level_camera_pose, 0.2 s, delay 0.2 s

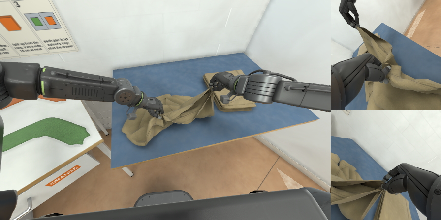R 195 363 385, -9 94 32, -26 -33 91, 0, tips 13 40 103, 18 50 105, 3 41 106, -11 39 102, -23 40 92. L -40 473 324, 1 100 1, -96 2 -29, 0, tips 26 -53 95, 13 -52 104, 5 -28 99, -11 -41 103, -23 -72 92. Base. Head -5 52. Camera 570, 0 79 61, 100 0 0
R549591346491594532474467591000t500500500i500500500m500500500r500500500l500500500 L490618331501600501404502471000t500500500i500500500m500500500r500500500l500500500 B500500500 E500500

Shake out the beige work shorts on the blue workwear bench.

R556599342493597525474475593000t506538471i499476488m501487491 L503630326500600500403500476000t493482484i504521491
